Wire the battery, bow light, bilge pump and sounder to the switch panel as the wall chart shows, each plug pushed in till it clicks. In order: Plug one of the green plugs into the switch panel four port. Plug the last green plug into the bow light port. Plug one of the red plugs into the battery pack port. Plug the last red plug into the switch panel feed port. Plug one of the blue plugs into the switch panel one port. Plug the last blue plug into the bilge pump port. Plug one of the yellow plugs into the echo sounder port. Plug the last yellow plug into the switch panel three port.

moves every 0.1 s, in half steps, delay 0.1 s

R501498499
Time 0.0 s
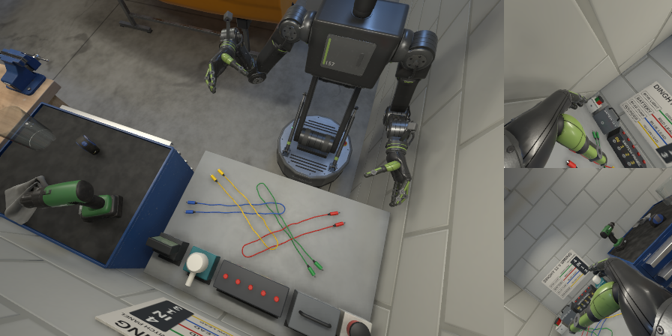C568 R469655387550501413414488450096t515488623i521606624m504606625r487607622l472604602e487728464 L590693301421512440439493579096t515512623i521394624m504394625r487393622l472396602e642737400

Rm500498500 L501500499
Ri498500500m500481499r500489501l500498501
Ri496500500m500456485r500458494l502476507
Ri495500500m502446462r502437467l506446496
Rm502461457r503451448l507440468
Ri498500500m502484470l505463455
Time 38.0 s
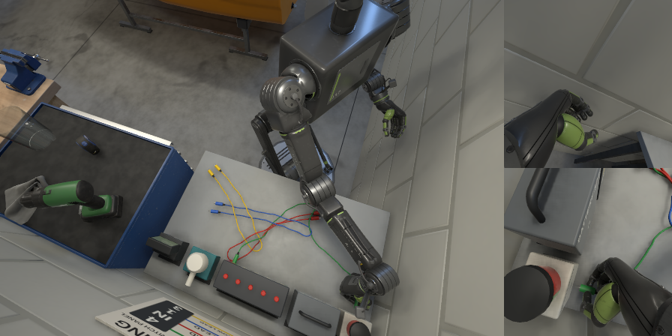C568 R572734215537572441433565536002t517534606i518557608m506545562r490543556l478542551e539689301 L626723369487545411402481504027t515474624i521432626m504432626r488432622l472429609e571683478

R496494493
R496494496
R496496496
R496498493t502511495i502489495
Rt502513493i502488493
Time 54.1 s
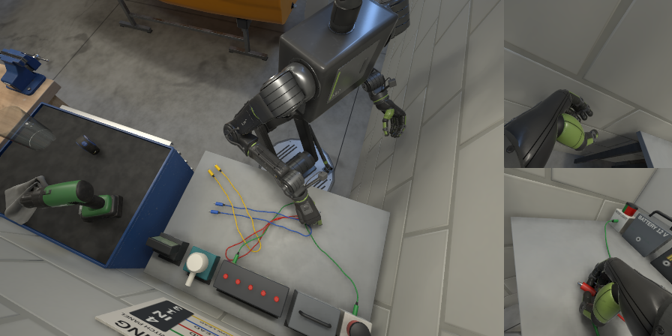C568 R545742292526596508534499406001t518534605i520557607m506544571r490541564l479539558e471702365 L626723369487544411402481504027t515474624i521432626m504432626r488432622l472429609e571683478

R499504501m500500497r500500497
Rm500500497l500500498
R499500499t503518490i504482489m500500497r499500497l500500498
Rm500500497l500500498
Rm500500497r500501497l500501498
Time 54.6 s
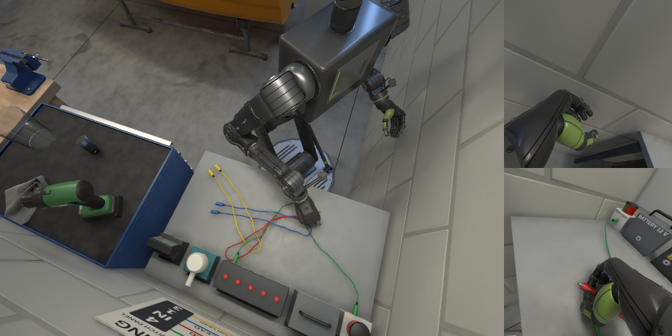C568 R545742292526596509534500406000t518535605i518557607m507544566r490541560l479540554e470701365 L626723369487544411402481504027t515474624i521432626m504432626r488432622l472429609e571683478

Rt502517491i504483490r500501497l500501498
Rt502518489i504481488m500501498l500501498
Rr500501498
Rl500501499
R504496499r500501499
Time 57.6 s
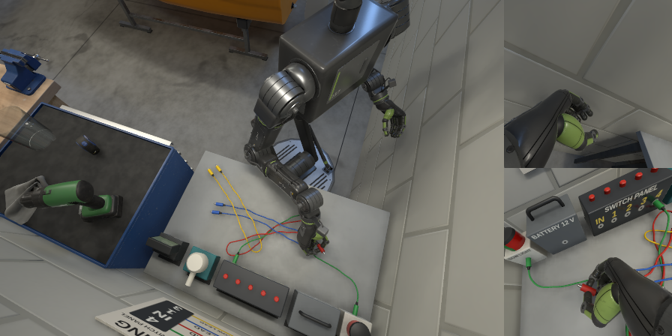C568 R546728257567566464427547450002t516534606i519557608m507545563r489543555l478542551e490711346 L626723369487544411402481504027t515474624i521432626m504432626r488432622l472429609e571682478

R500502470512534492500e532504467
R501504469512534492500e528502463
R503504470512534492500e528500463
R503504470512534492500e531498463
R503506470513534491500e527494459
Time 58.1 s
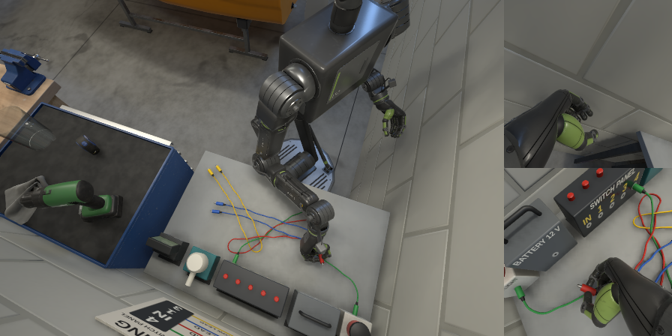C568 R546729249558565451420558482002t516534606i519557608m507545563r489543555l478542551e498711336 L626723369487544411402481504027t515474624i521432626m504432626r488432622l472429609e571683478

R503506470514534492500e534494460
R503506470513534493500e545494466
R505508470513536493500e551494469
R507508472513534493500
R504506478512526495500
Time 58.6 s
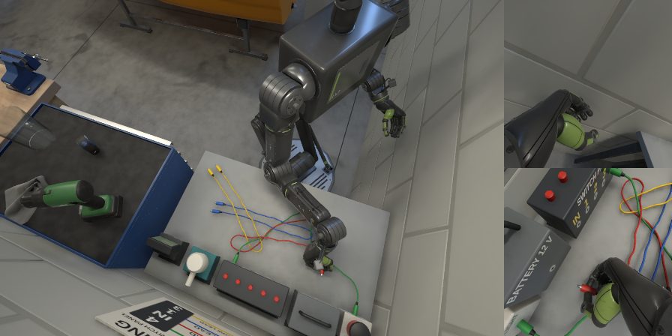C568 R546731240545568442425564516002t516534606i519557608m507545563r489543555l478542551e509710326 L626723369487545411402481504027t515474624i521432626m504432626r488432622l472429609e571683478

R502504485509518498500
R500502492504510499500
hold
hold
hold
hold
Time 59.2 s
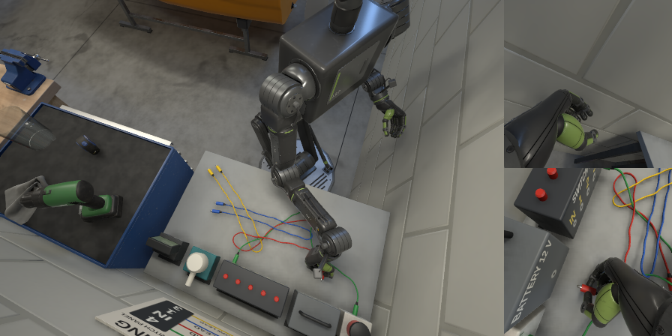C568 R546733237540570441429564528002t516534606i519557608m507545563r489543555l478542551e515708322 L626723369487544411402481504027t515474624i521432626m504432626r488432622l472429609e571683478

hold
R499498501
hold
hold
hold
hold
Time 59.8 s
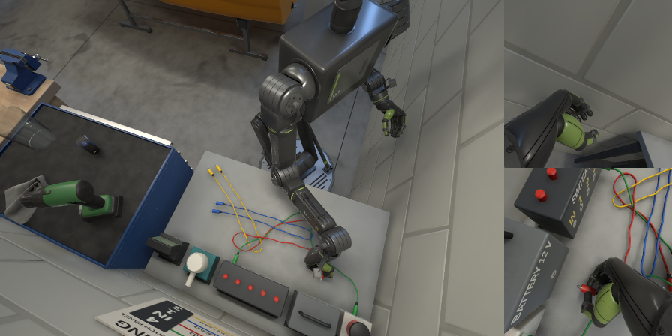C568 R546732237540570441429565528002t516534606i519557608m507545563r489543555l478542551e515708322 L626723369487544411402481504027t515474624i521432626m504432626r488432622l472429609e571683478

hold
hold
hold
hold
hold
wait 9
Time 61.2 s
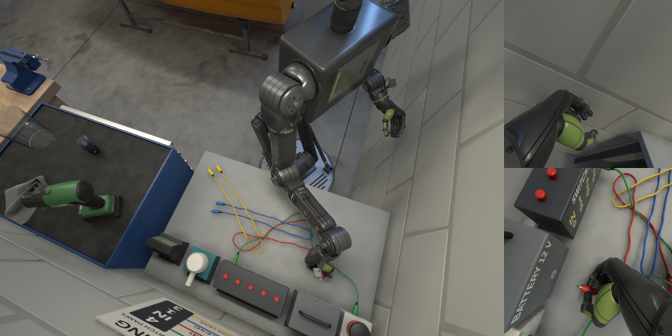C568 R546732237540570441429564528002t516534606i519557608m507545563r489543555l478542551e515708322 L626723369487544411402481504027t515474624i521432626m504432626r488432622l472429609e571683478

hold
hold
hold
hold
hold
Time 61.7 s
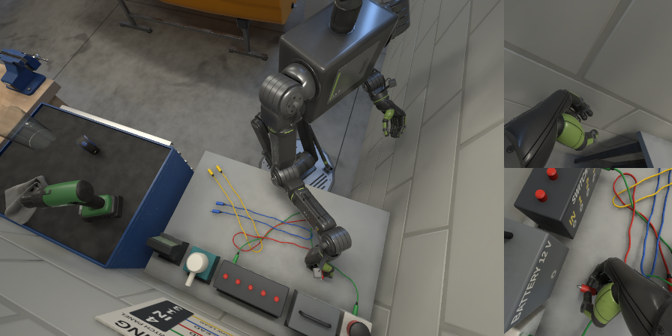C568 R546732237540570441429564528002t516534606i519557608m507545563r489543555l478542551e515708322 L626723369487544411402481504027t515474624i521432626m504432626r488432622l472429609e571683478

hold
hold
hold
hold
hold
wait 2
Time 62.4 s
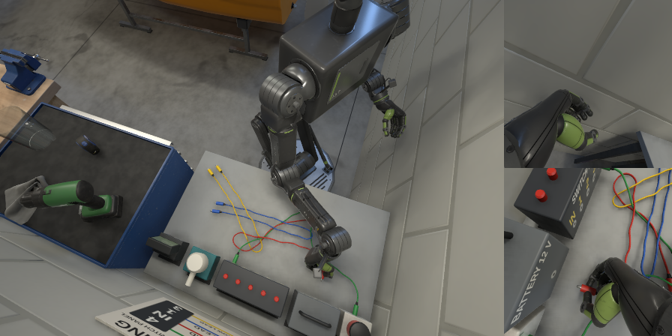C568 R546732237540570441429564528002t516534606i519557608m507545563r489543555l478542551e515708322 L626723369487544411402481504027t515474624i521432626m504432626r488432622l472429609e571683478

hold
hold
hold
hold
hold
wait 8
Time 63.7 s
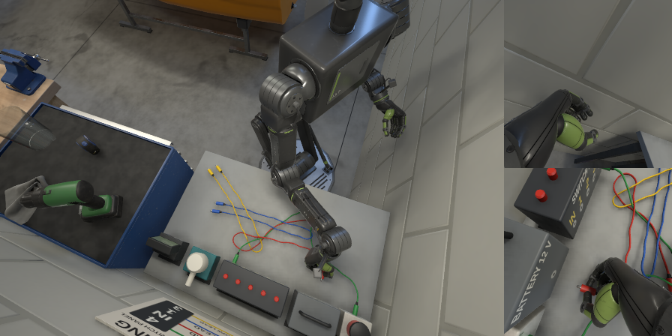C568 R546732237540570441429564528002t517534606i519557608m507545563r489543555l478542551e515708322 L626723369487544411402481504027t515474624i521432626m504432626r488432622l472429609e571683478

hold
hold
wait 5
R496500487507500496500
R491504476516500494500
R487506466522502491500
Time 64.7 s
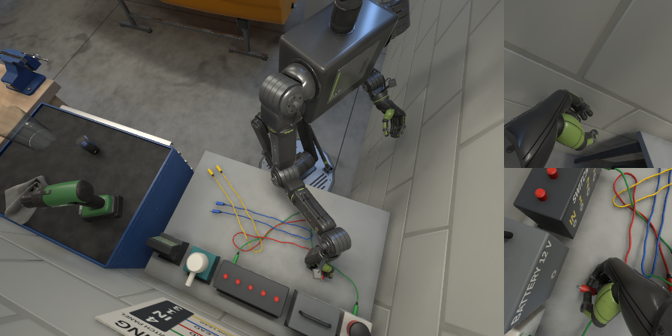C568 R545733236541571442430565529002t517534606i519557608m507545563r489543555l478542551e515708321 L626723369487544411402481504027t515474624i521432626m504432626r488432622l472429609e571683478

R485506460524502491500
R486504461519500494500
R487500468510500496500t502511495i502489494
R490498477t502510495i502490494
R493496487
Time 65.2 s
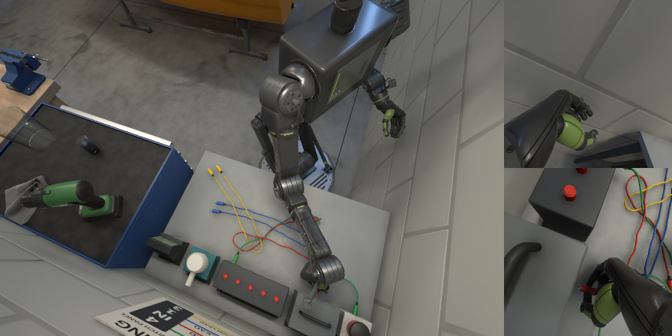C568 R542735227545577455434563541002t517534606i518557608m507545563r489543555l478542551e517701308 L626723369487545411402481504027t515474624i521432626m504432626r488432622l472429609e571683478

R496496493
R497496494
R497496494
R498496491t502512495i502488493
Rt503514493i503486491
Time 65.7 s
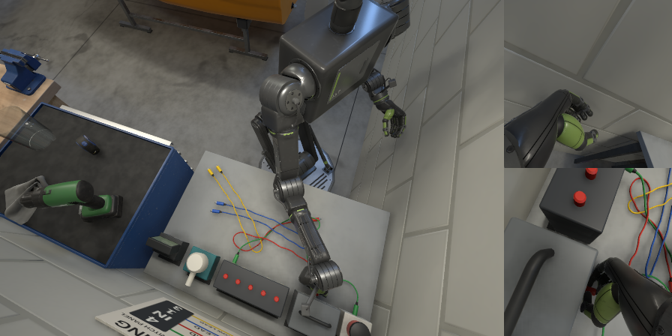C568 R541734224546577455434563541002t516534606i519557609m507545563r489543555l478542551e517700306 L626723369487544411402481504027t515474624i521432626m504432626r488432622l472429609e571683478

Rt503515492i503484490
Rt503517490i504482488
Rt503519489i504481487
Ri504480486
R497498494
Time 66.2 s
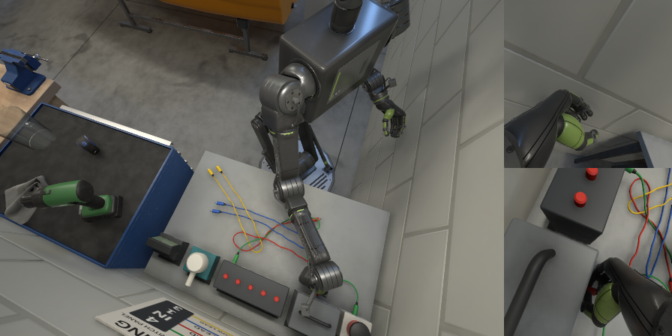C568 R541734224546577455434563541001t516535606i519557609m507545563r489543555l478542551e517700306 L626723369487544411402481504027t515474624i521432626m504432626r488432622l472429609e571683478

Rt504520488
R500498497
R501498504
R504502510
R504508510t503517491i504482488
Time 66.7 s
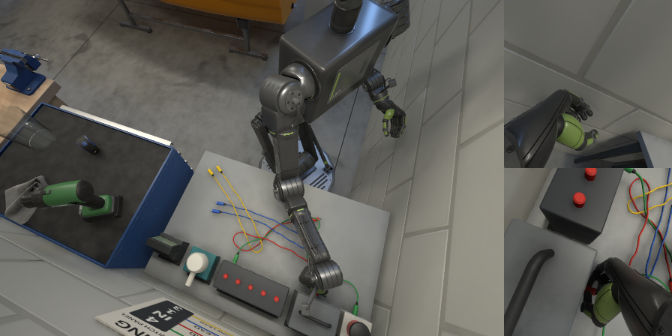C568 R541734225545577454434563541001t516535606i519557609m507545563r489543555l478542551e517700307 L626723369487545411402481504027t515474624i521432626m504432626r488432622l472429609e571683478

R504508504t503512494i503486491m500501499l500500499
R500504497t502509496i502489494
R499498493
R498494491
R497496494
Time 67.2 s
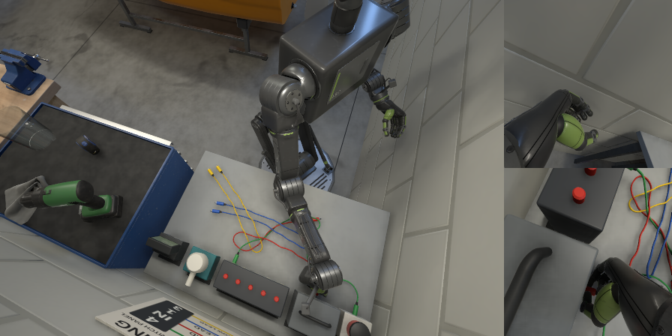C568 R541736224545577454434563541002t517534607i518557609m507546562r489543555l478542550e517700307 L626723369487545411402481504027t515474624i521432626m504432626r488432622l472429609e571683478

R497496494t502510495i503489493m500499501l501500501
R496496493t502512493i503487491
Rt503514492i502485489
Rt504516491i500483488
Rt505518490i504482487
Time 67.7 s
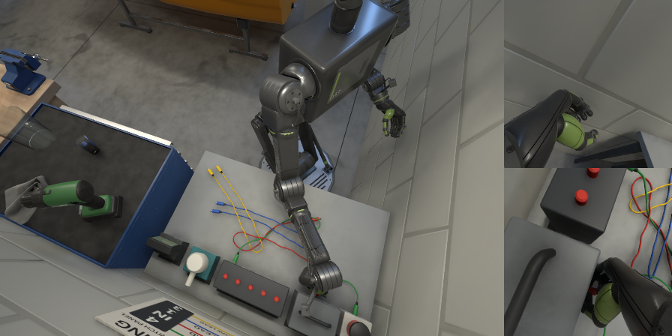C568 R541735224546577455434563541002t515534606i518557609m507545563r489543555l478542551e517700306 L626723369487544411402481504027t515474624i521432626m504432626r488432622l472429609e571683478

Rt505520488i505480486
hold
hold
hold
R496498496
R495496494
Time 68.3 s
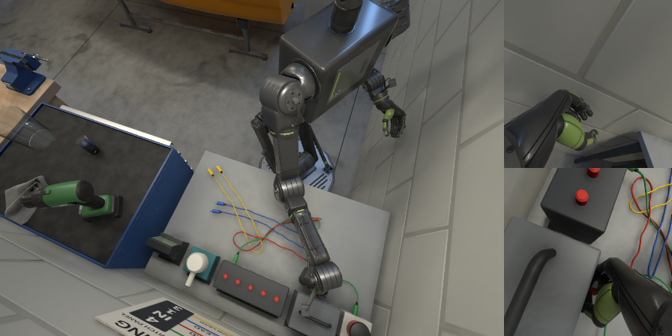C568 R541735224546577455434563541001t515535606i518557609m507545563r489543555l478542551e517700306 L626723369487544411402481504027t515474624i521432626m504432626r488432622l472429609e571683478

hold
R496496496
hold
hold
hold
R495496488
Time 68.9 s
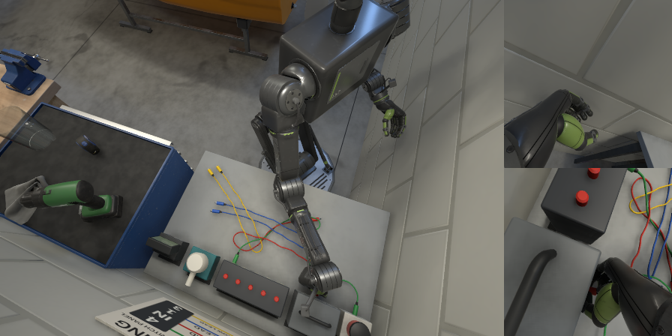C568 R540735224546577455434563541001t515535606i518557609m507545563r489543555l478542551e517700306 L626723369487544411402481504027t515474624i521432626m504432626r488432622l472429609e571683478

R494494484497498503500
R491494481494496503500
R490496477494496503500e485494489
R491496476496496501500
R491498476
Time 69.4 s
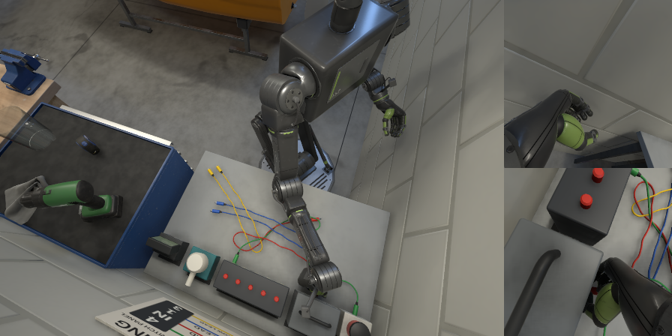C568 R540735223546577455432563538001t514535606i518558609m507545563r489543555l478542551e516699305 L626723370487544411402481504027t515474624i521432626m504432626r488432622l472429609e571683478

hold
R494498479496500501500
R496498484
R499498493
R500498497
